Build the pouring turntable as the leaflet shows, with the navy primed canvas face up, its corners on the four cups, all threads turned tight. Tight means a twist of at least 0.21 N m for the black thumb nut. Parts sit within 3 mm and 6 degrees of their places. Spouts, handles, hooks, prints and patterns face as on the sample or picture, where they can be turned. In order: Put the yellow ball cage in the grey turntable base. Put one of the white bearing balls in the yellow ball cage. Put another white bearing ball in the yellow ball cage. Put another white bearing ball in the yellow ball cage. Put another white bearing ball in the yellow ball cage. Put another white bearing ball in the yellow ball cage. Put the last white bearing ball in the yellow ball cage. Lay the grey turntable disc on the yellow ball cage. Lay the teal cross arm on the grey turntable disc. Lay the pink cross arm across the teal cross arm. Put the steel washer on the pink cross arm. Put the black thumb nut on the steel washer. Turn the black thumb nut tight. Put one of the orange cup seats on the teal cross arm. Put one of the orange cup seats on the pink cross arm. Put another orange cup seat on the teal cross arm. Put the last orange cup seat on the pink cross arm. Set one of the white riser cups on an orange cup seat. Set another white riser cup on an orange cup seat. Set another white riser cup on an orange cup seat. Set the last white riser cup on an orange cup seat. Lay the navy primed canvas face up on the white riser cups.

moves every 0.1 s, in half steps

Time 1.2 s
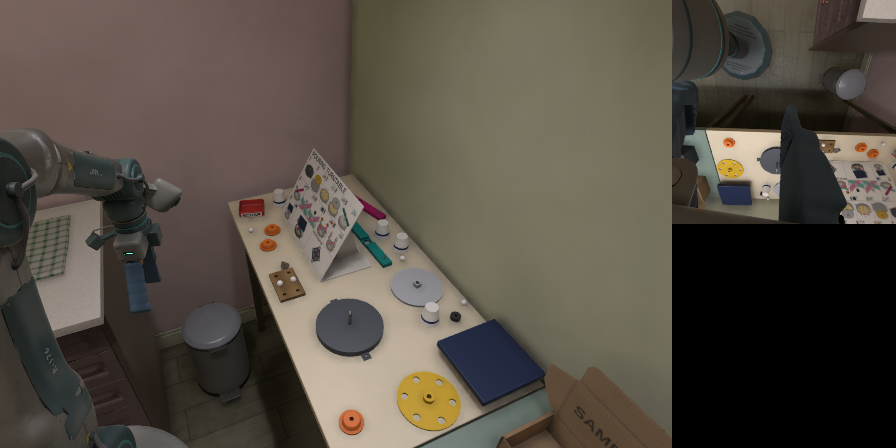C537 R403665416500600500484501599090e412554335

R498498498
E510503
E534510
E569520
E602531
E626538
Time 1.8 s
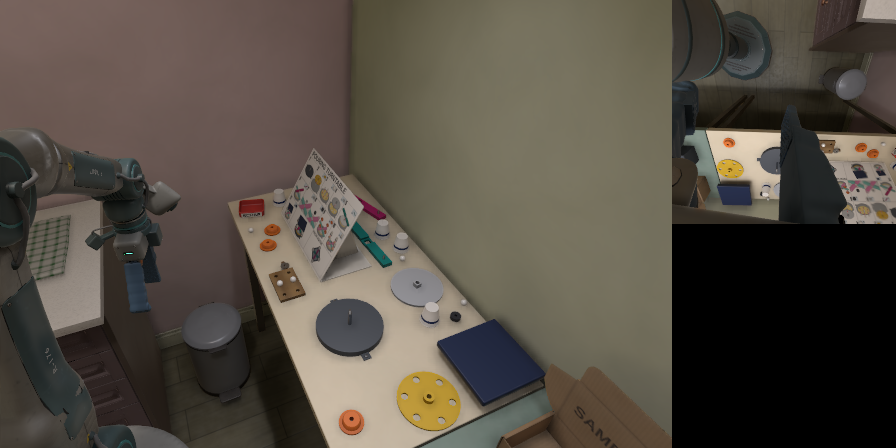C537 R402665416500600499484501599090e412554335

E632540
E621536
E593527
E557516
hold
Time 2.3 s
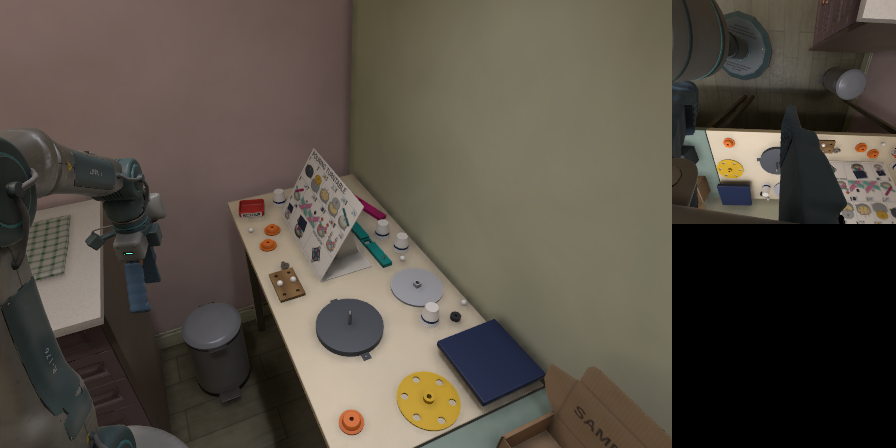C537 R402665416500600499484501599090e412554335

hold
hold
hold
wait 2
R513482496500500500460
R531472495502500500460
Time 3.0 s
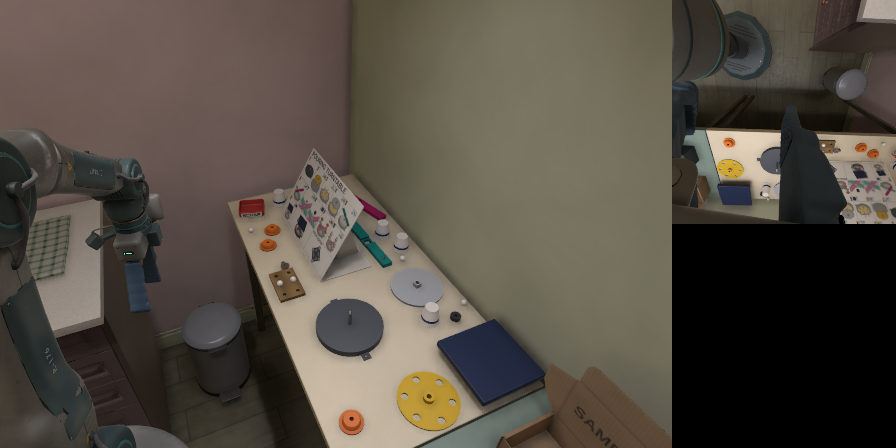C537 R402665416500600499484501599090e412553334

R564488492502500500460
R591518490502502500464
R605542491
R604550492502500498500
R603554489502500498500
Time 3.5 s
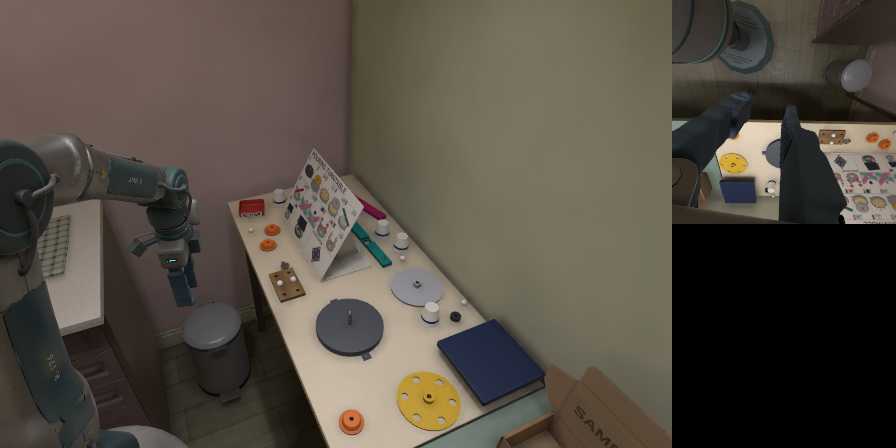C537 R425669415499600501485499599040e416554335

R603552489
R603552489502502498500
R603552489
R603554489
R602552491503500496500
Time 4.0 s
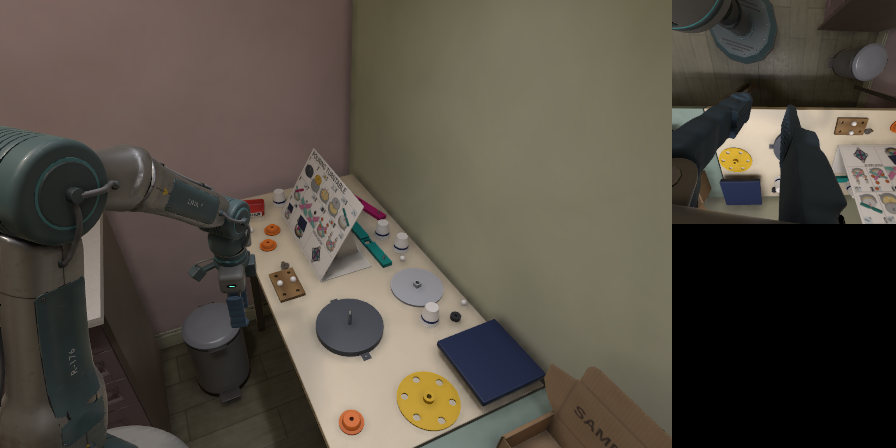C537 R451683413498600502486498599040e426557344

R602552491
R602552491
R602552491502502498500
R602552491
R603552488502500498500
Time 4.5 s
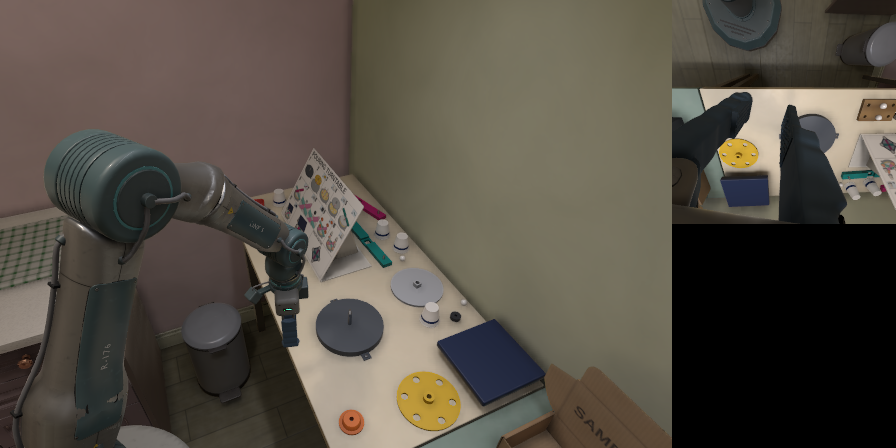C537 R474695411498600504486496599040e441563354

R602552490502500498500
R602552490
R602552492503502496500
R602552492
R602552491502500498500
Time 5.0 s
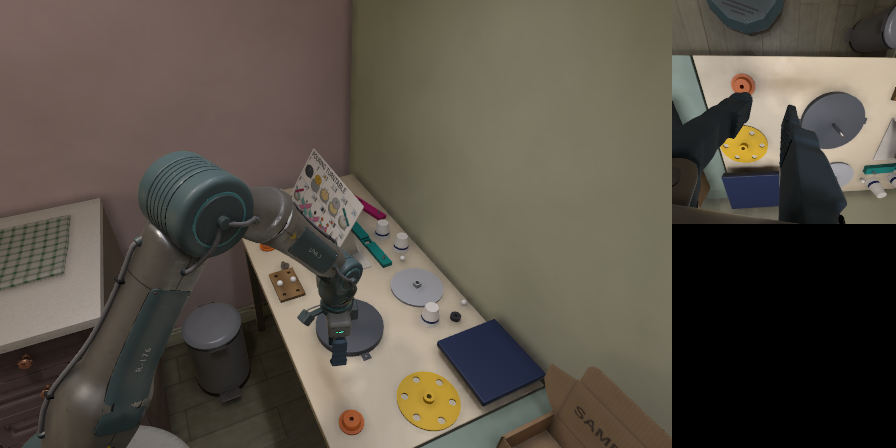C537 R503711409499600505487494599040e459575360

R602552491502500498500
R602552489
R602552489502502498500
R602552491504502499500
R602552491
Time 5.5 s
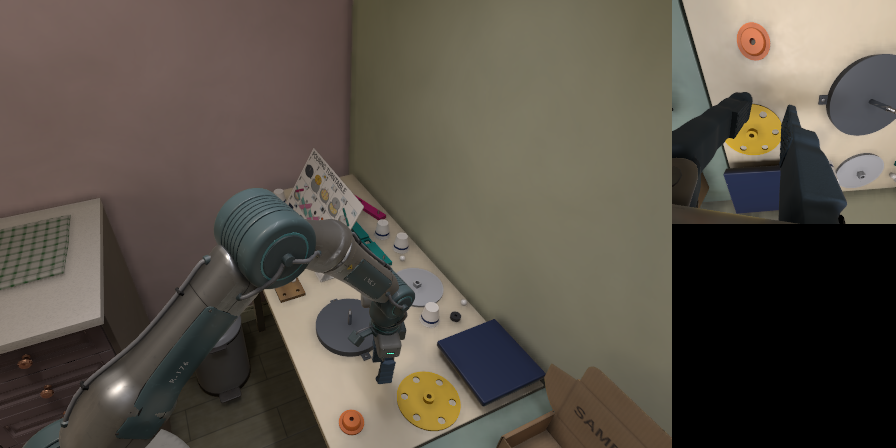C537 R529724407498600507488493599040e478591362

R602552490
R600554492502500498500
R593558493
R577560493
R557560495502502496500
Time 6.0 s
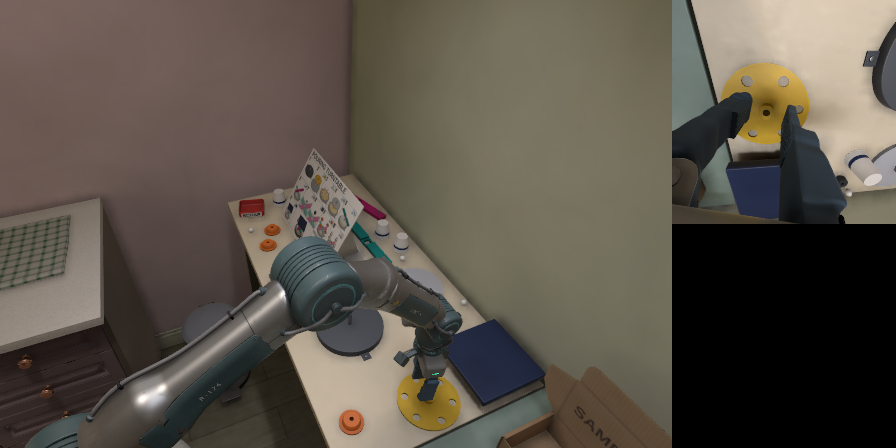C537 R554739405498600508488491599040e493612362

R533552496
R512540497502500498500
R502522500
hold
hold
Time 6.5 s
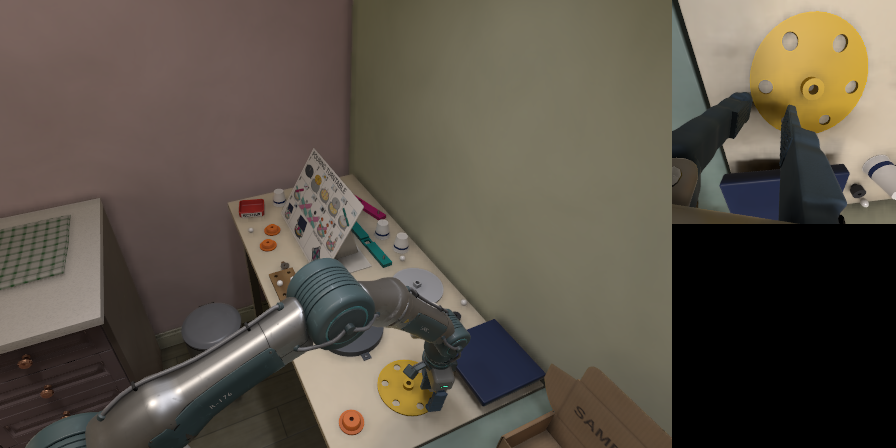C537 R558749405498600509488490599040e497621362

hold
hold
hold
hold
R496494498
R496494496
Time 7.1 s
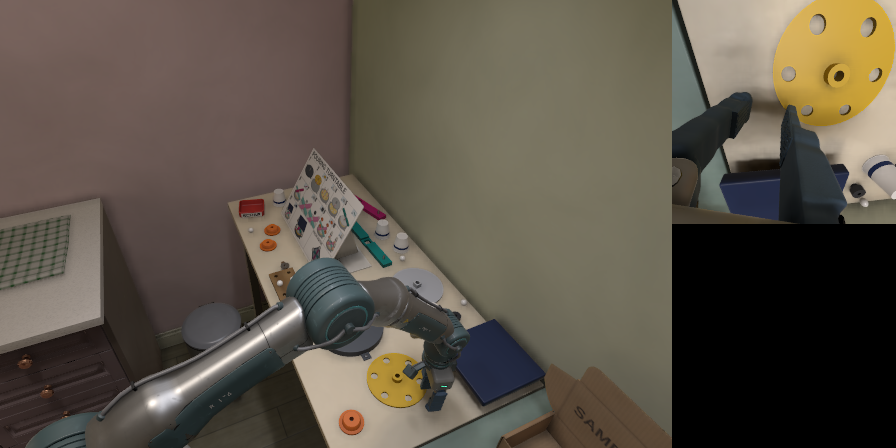C537 R558748405499600509488490599040e497620362

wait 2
R498496498
hold
R496488500
R492472503
R478462516
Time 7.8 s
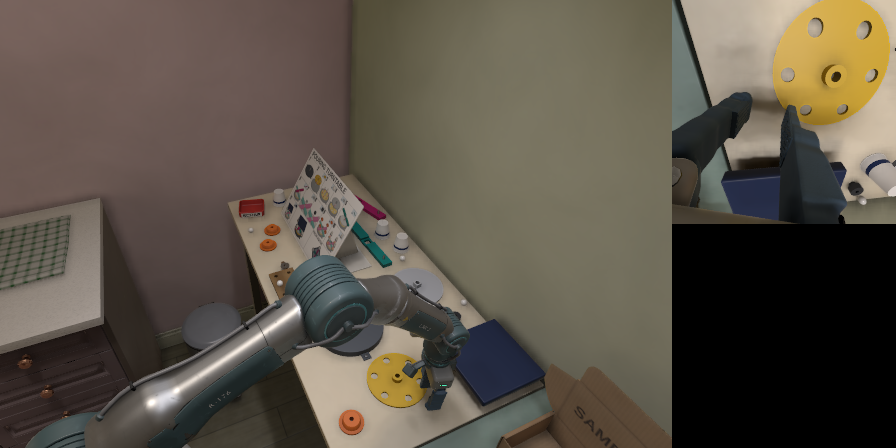C537 R558747405499600510488490599040e496618362

R458464533
R440478547
R435490555
R440506547
R451520539
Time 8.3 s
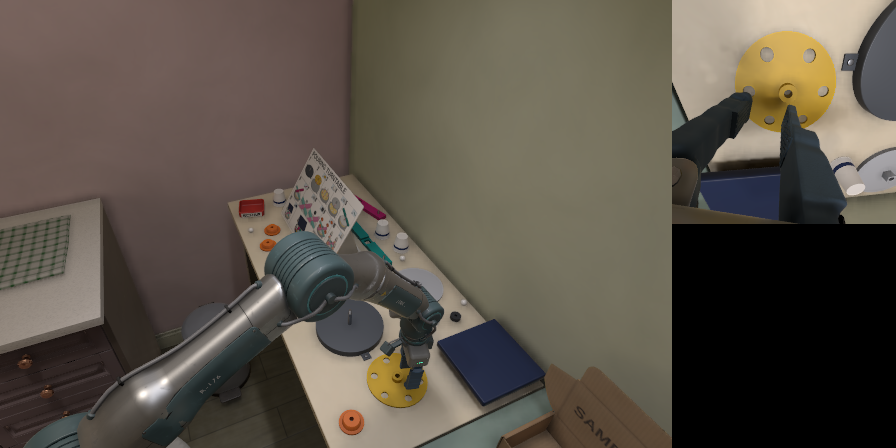C537 R545742416499600509488491599040e489612369

R467528524502498500500
R483528510
R494518501
R498508498
hold
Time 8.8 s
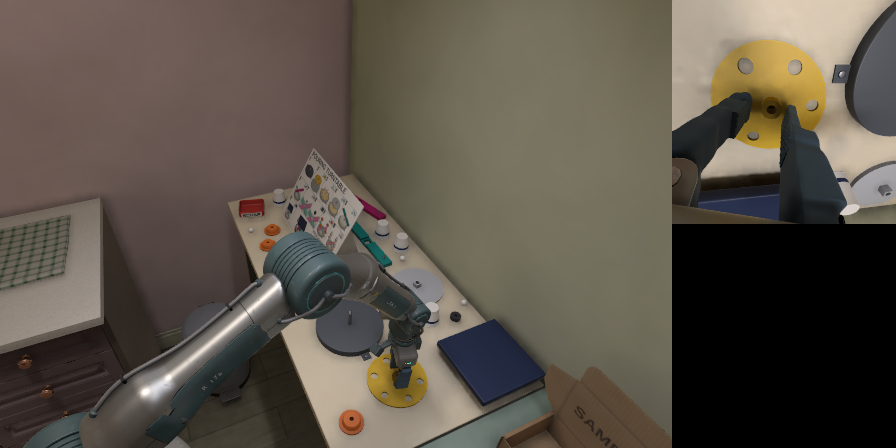C537 R540748420499600510487490599040e488615372

hold
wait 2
R498508498
R498516498
R496522498
R498516498500500500500
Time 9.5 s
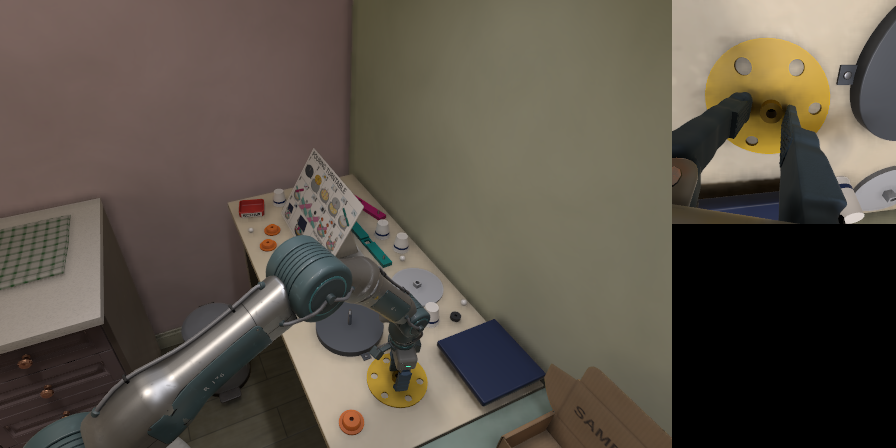C537 R540751420499599510487490599040e489618373

R499510496
hold
hold
hold
R498496500500500500460
hold
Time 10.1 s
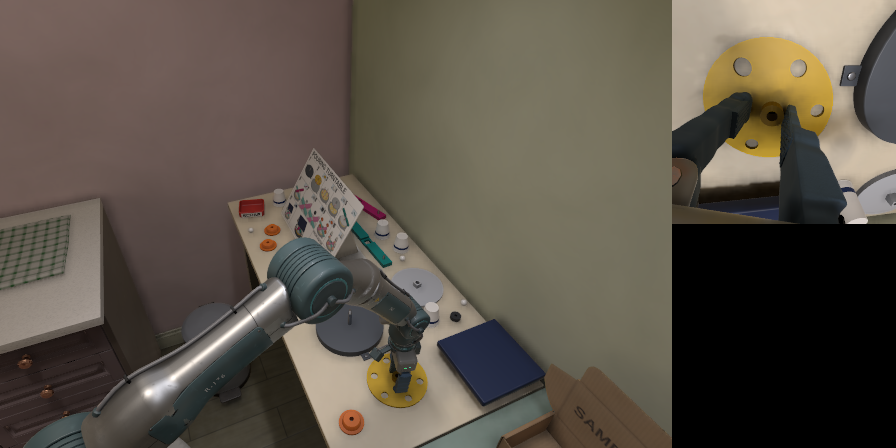C537 R540753420498600510487490599040e490619373

hold
hold
hold
hold
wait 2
R498484498
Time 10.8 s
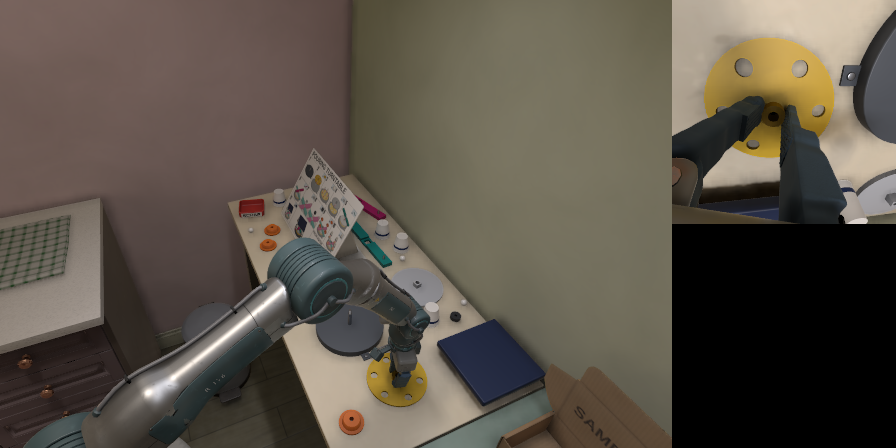C537 R540753420498600510487490599026e490619373

R496468498
R494442501
R489426509
R476416531
R459422551
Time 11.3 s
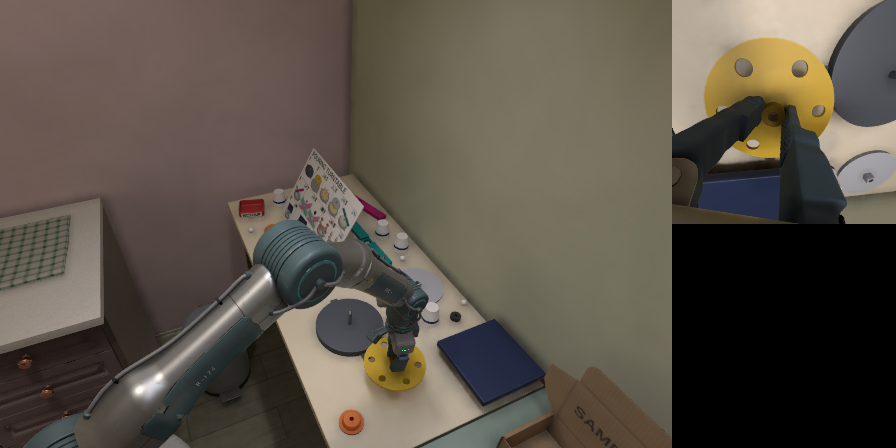C537 R537738424499599510488490599026e485609372

R445436572
R439452583
R437464587
R435468587
R435468587
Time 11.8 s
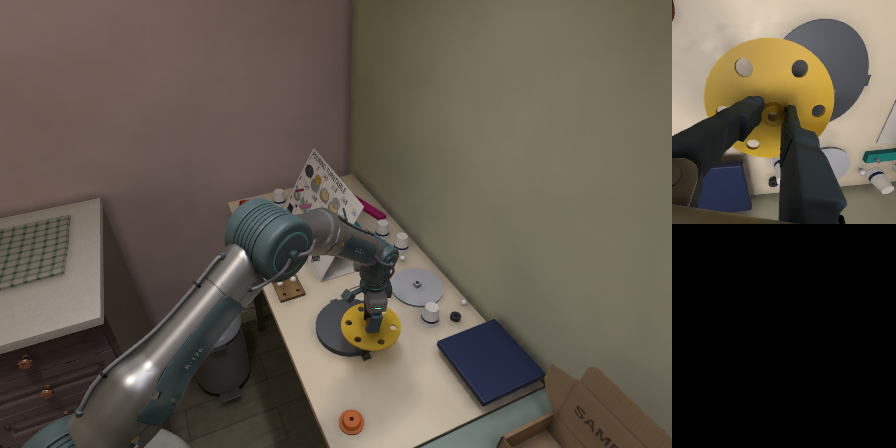C537 R522727445499600509488491599026e474605381

R435474585
R444490574
R454510559
R471524535
R486528516
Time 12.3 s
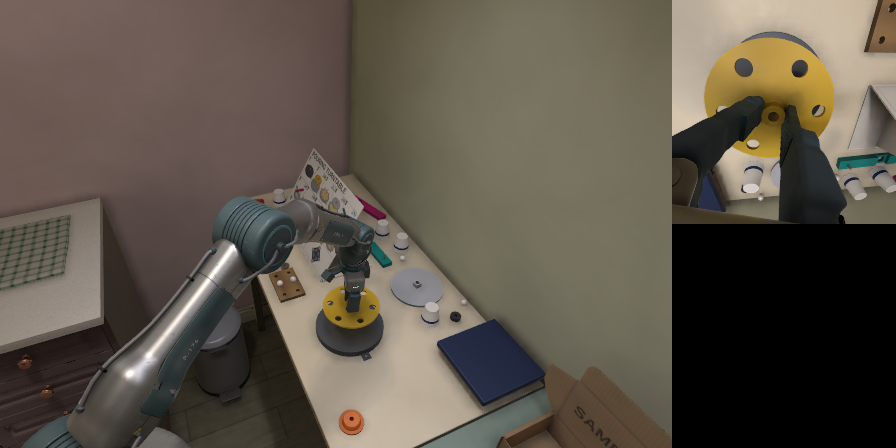C537 R511728461499600509487491599026e466610389

R496518501
hold
hold
hold
hold
R496506499502498500500
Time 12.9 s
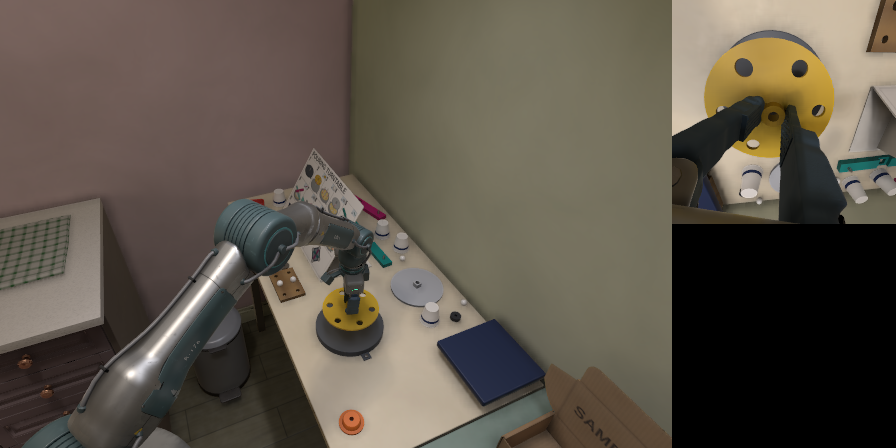C537 R511731461499600510487490599026e467612390

R494516501
R494522501
R496520499
R498512500
R498508498
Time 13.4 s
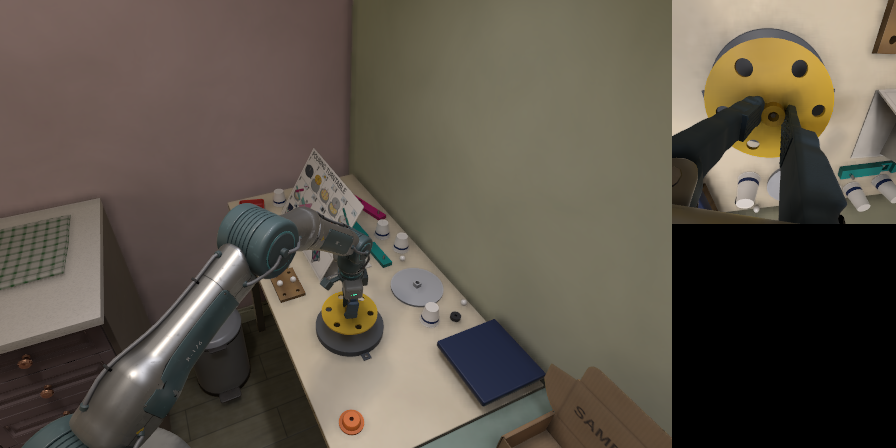C537 R510736462498599510487489599026e467615391

R498504498
R498504498
hold
hold
R498500498
R499498496
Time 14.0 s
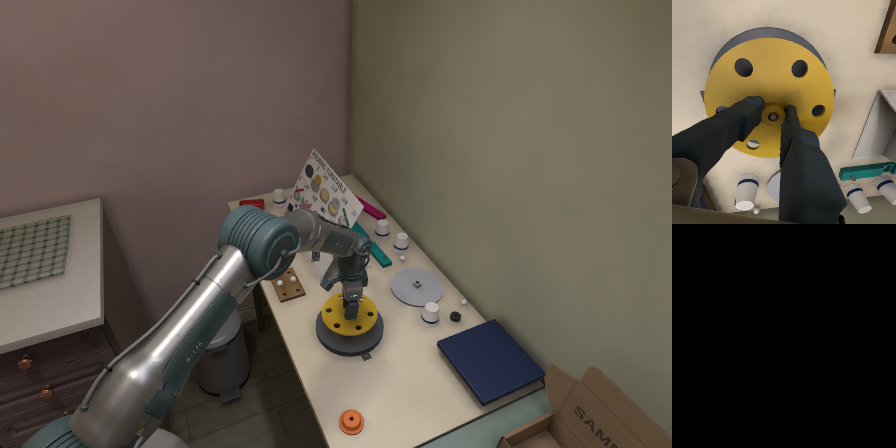C537 R510737462498599510487490599026e467616392

R501498496502498498500
hold
R498498498500500500500
R496498497
hold
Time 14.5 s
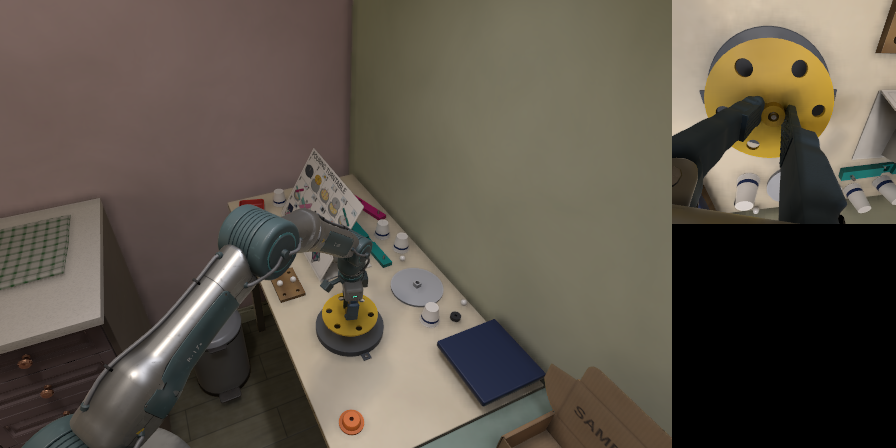C537 R510737462499599511486489598026e467615392

hold
R498496498
hold
R498498498
R498508498
R498520498
R498528498
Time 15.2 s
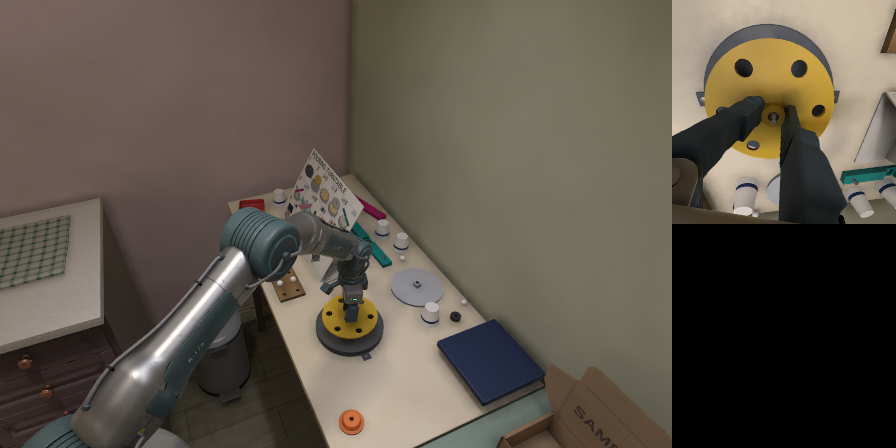C537 R510741462499599511486489598026e468617392

R498528498
R498526498
R498524498
R497520495
R498510498
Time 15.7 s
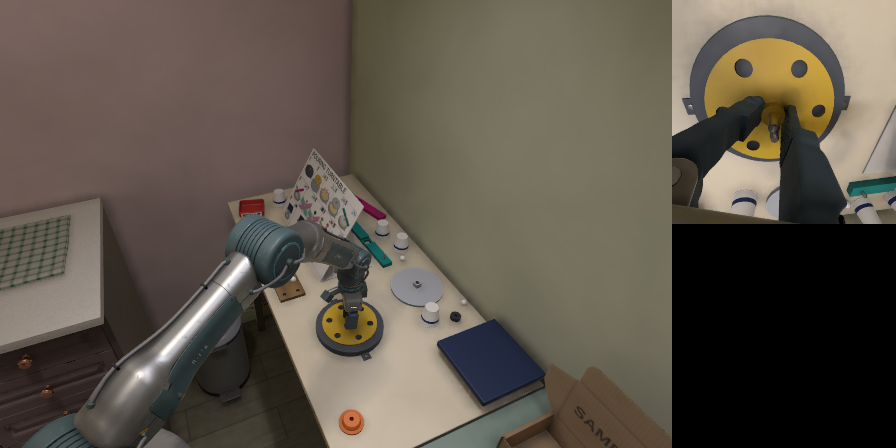C537 R510748462499599511486489598026e469622394

R498502498
hold
hold
hold
R498496498500500500511
hold
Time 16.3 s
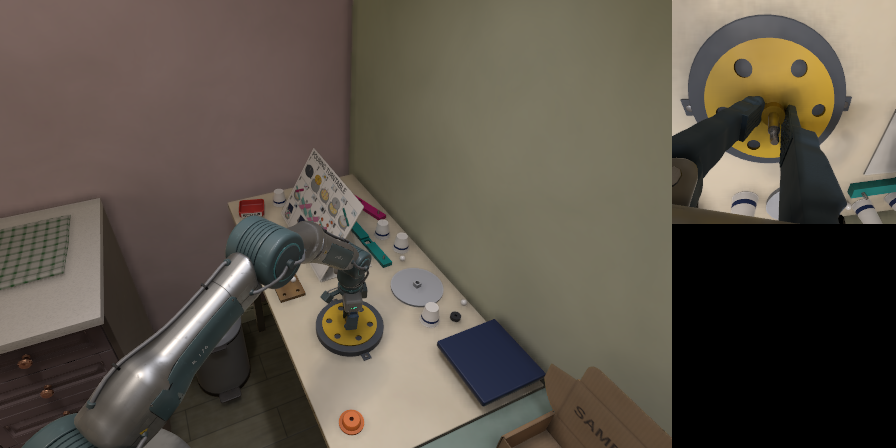C537 R510748462499599510486489598026e469623394

hold
hold
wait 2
R498486500
R498474502
R498456502
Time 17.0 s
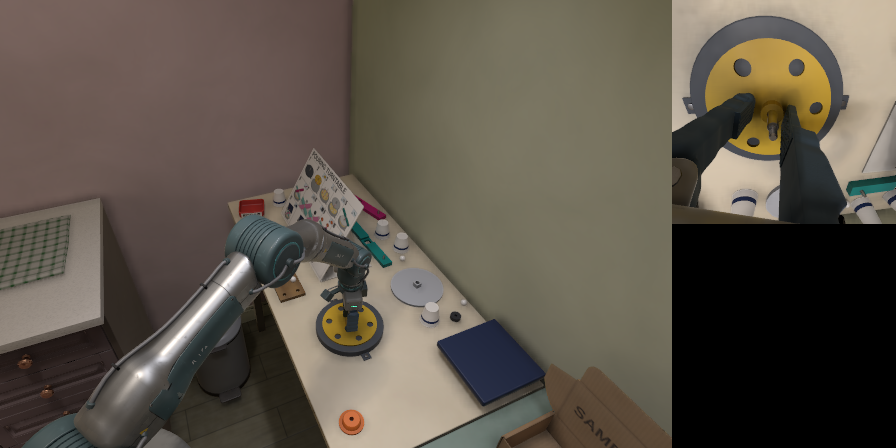C537 R510747462499599510486489598037e469622394

R496444499
R498432498
R496428499
R487432508500502500500
R472444524502506500500
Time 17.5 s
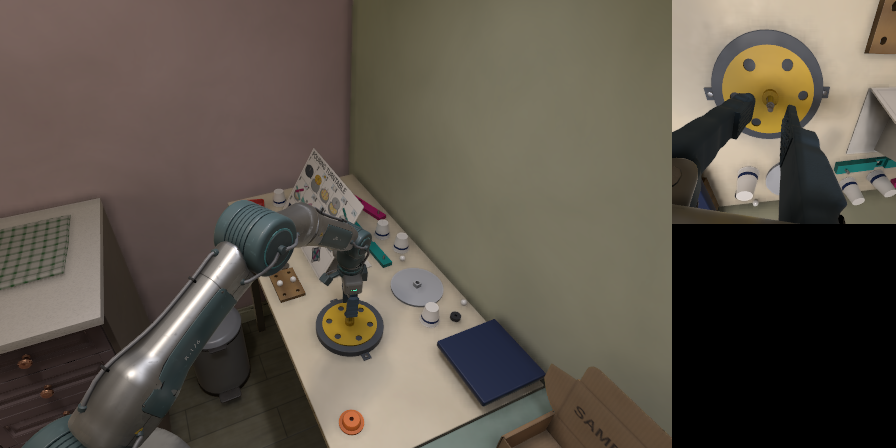C537 R509730463499599511487489599037e466612391

R451468546502508500500
R436490563502510500500
R424508572500510500500
R423514572502510500500
R425516571502510500500
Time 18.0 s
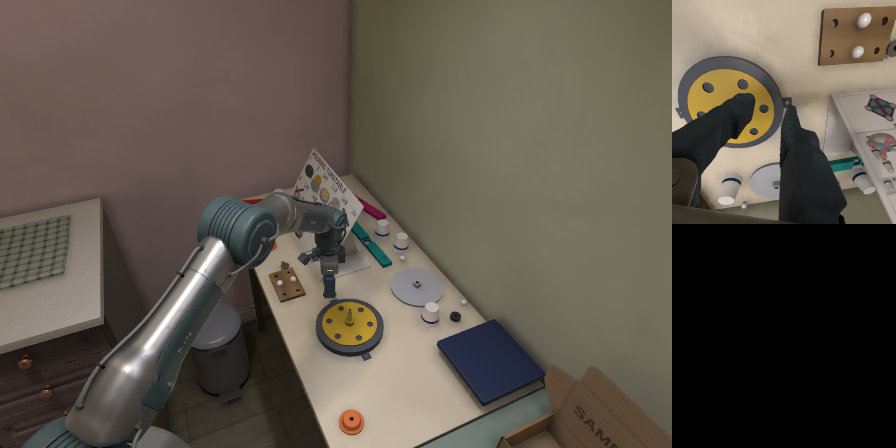C537 R494729479500599511495489599037e457615398

R426516570502510500500
R426518572502510500500
R425518571504510500500
R426520568504510500500
R432526566502510500500
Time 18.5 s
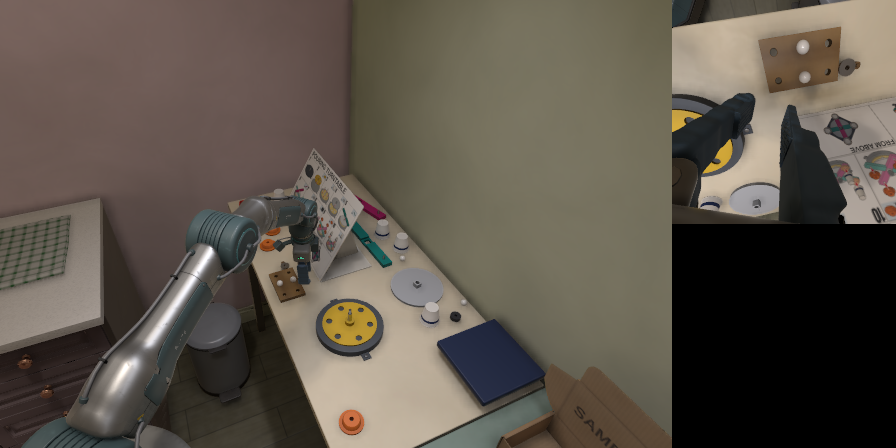C537 R477733496501599513503487599037e446629407

R444536552502510502500
R458542537502508502500
R477538518504506500500
R489532507
R496516500
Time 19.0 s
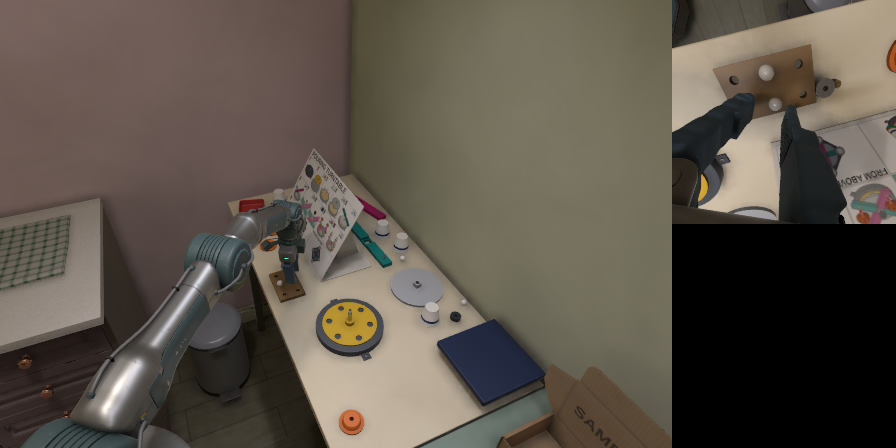C537 R466744507502599514510486599037e441646412

hold
hold
hold
hold
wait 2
R499496494
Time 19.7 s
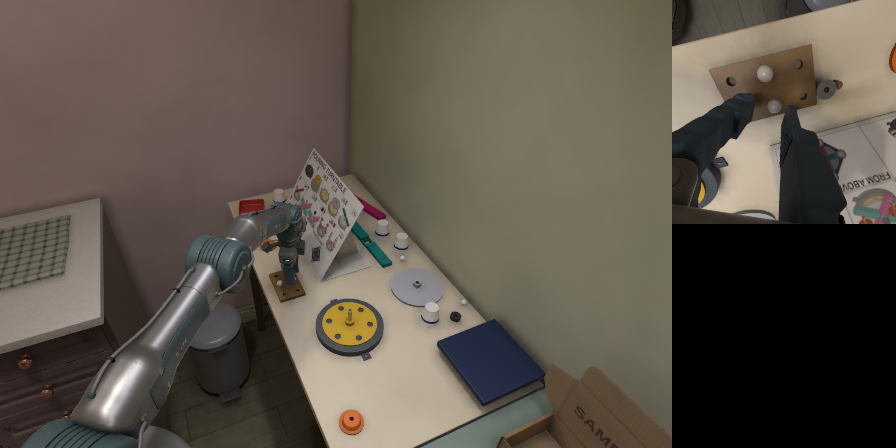C537 R466745507501599514510486598037e441647412

hold
hold
R497496494
hold
R498496496500500500492
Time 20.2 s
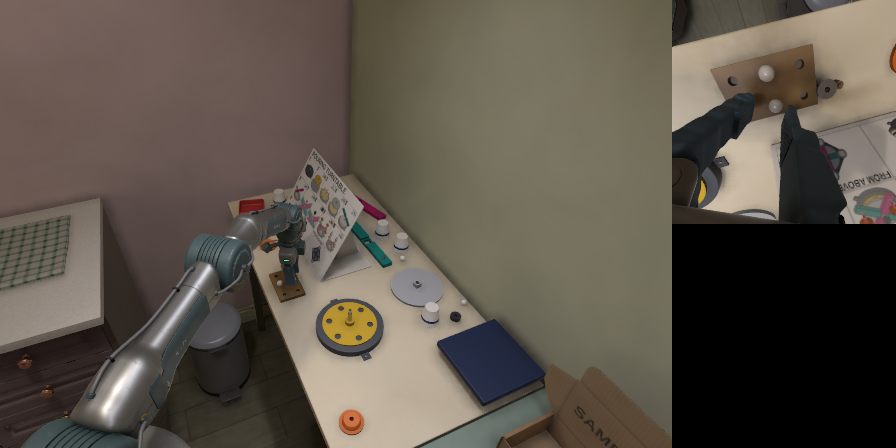C537 R466745507501599514510486598037e441646412

R496502500
R494506503
R494514501
R496522496
R497524492
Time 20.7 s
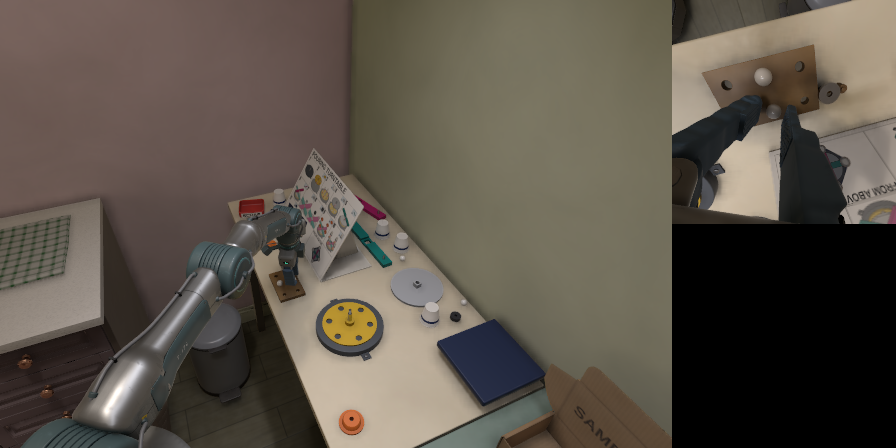C537 R466749507501599514510486599029e441651412

R499518494
R499508494
hold
hold
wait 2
R497496494500500500471
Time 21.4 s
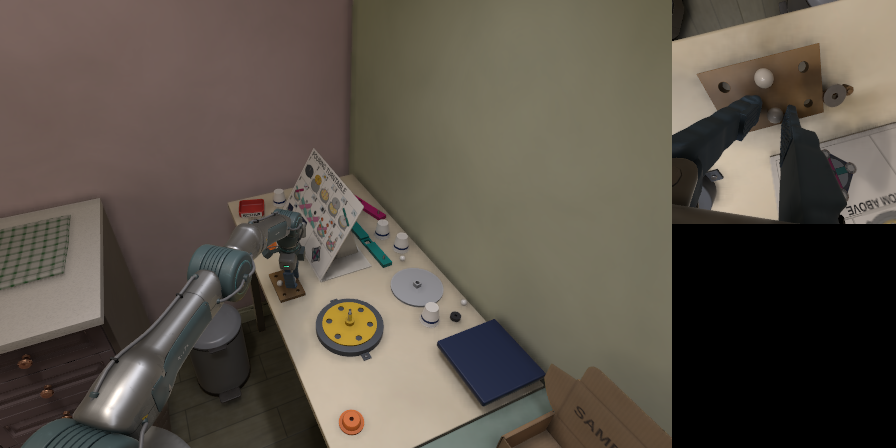C537 R466751507501599514510486599029e441653412

hold
hold
R498496496
hold
hold
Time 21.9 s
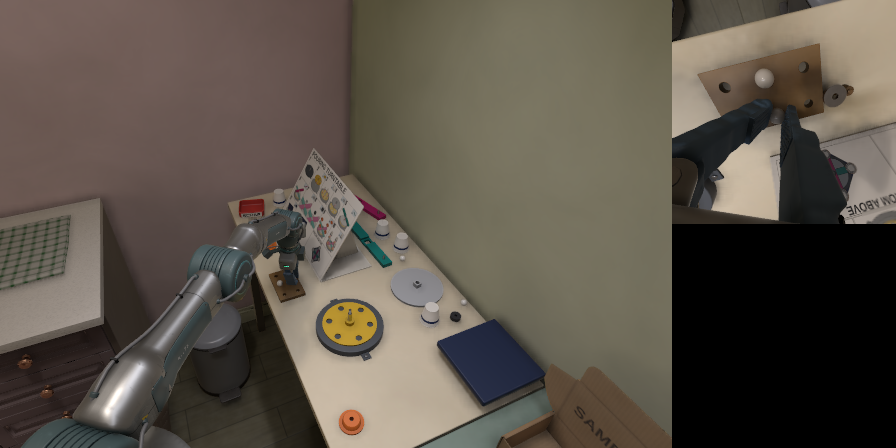C537 R466751507501599514510486599016e441653412

hold
hold
R498486496
R499472494
R506452481
R518444462
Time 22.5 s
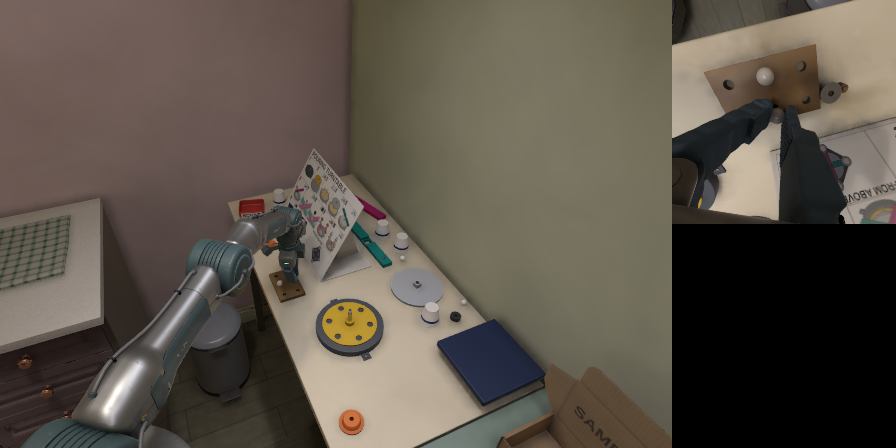C537 R466747506501599514510486599016e441647412

R536448438
R550464416
R556480404498502500500
R558486401
R558490401
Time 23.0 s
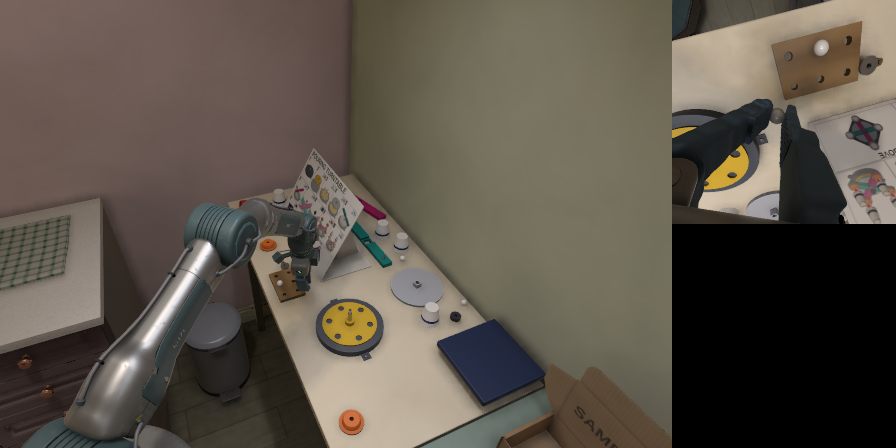C537 R479739486501599514511486598016e449621404

R557488401
R557488401
R557490403
R558492403
R556498407
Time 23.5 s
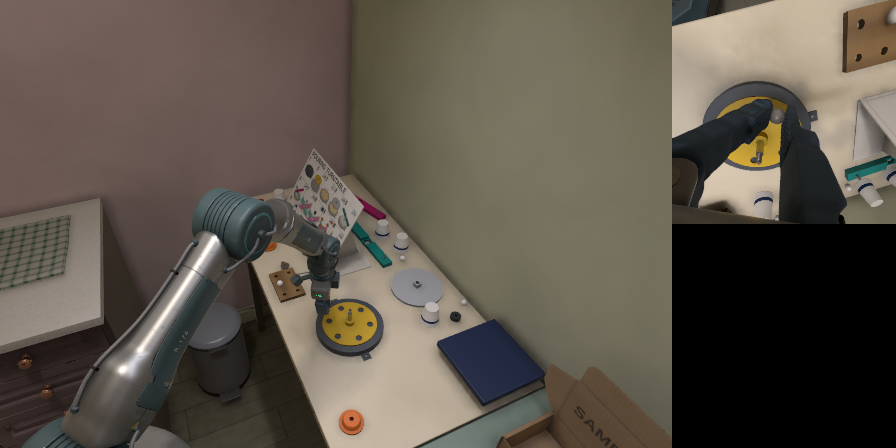C537 R494737462501599514511486598016e459607393

R549510418
R537526435
R520534462
R508532481
R501518494
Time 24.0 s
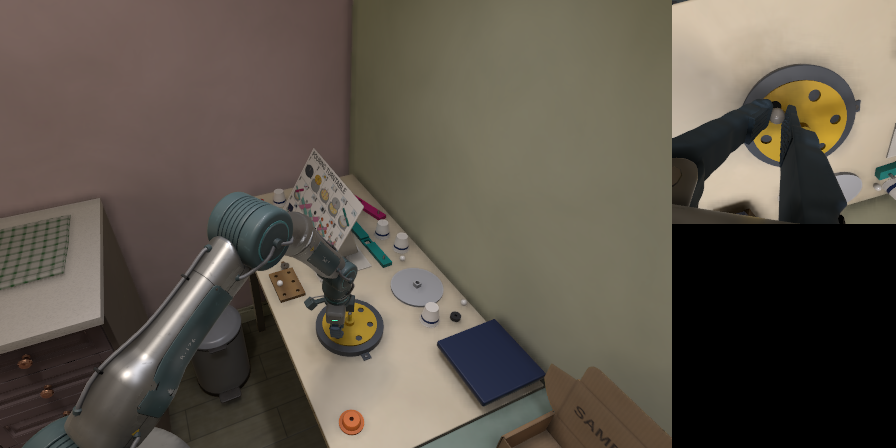C537 R502744448501599513511487598016e466607388

R500504498
hold
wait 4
R498498500
hold
hold
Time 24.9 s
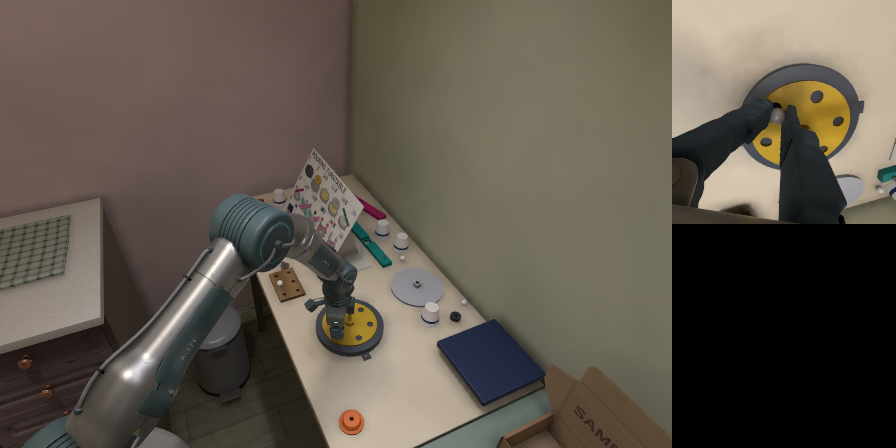C537 R502745449501599513511487598016e466608389

hold
R498504498
R496512498
R496516498
R498512498
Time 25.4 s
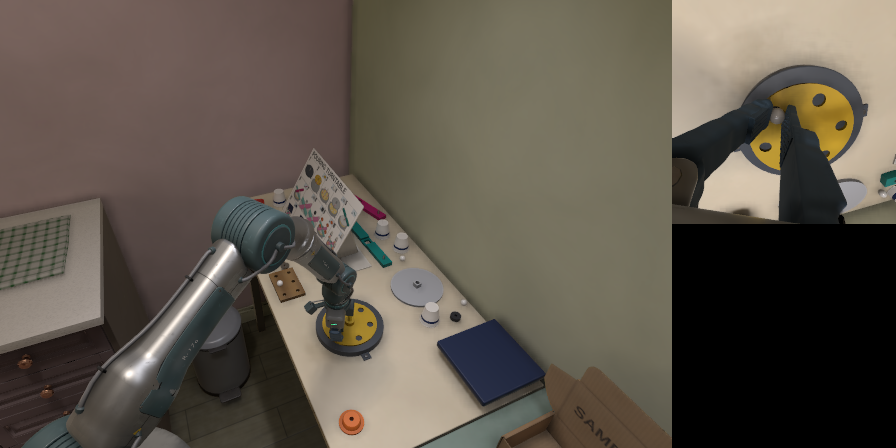C537 R502748449501599513511487598016e466610390

hold
hold
hold
R498496498500502500510
hold
hold
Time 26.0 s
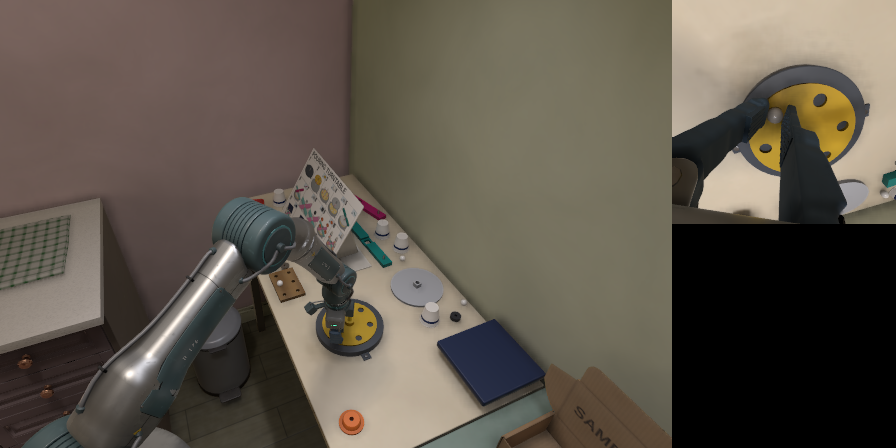C537 R502748449501599513512487598026e466610390

hold
hold
hold
R500490500502500500503
R500480502
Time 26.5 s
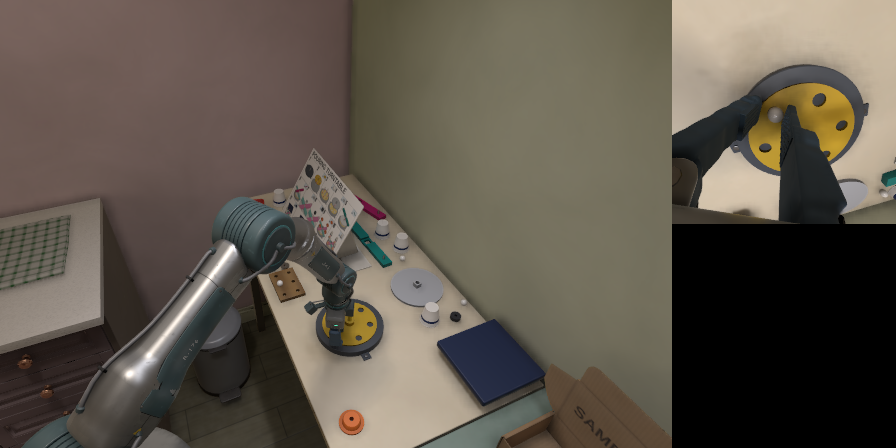C537 R502748449501599514512486598029e466610390

R498466500
R496456500
R485448512500502500500
R473444529500506500500
R451458555498508500500
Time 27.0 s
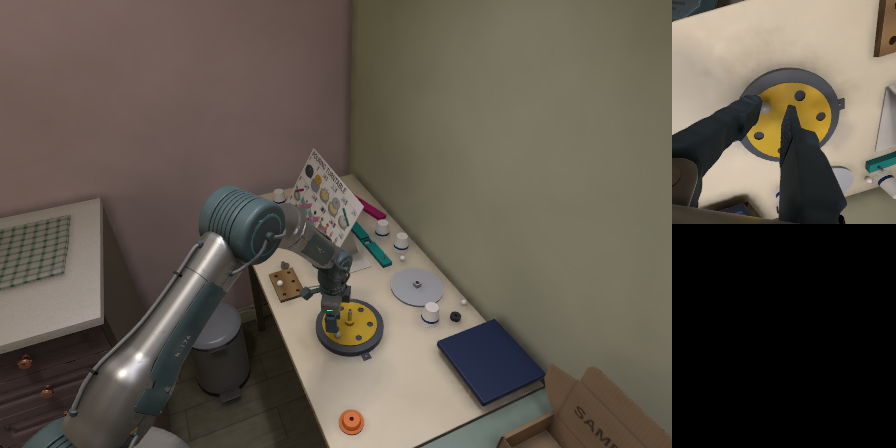C537 R499736453502599514515486598029e462604388

R436476574500510500500
R424494583500510500500
R423498584500510500500
R425498586500510500500
R424500586502510500500
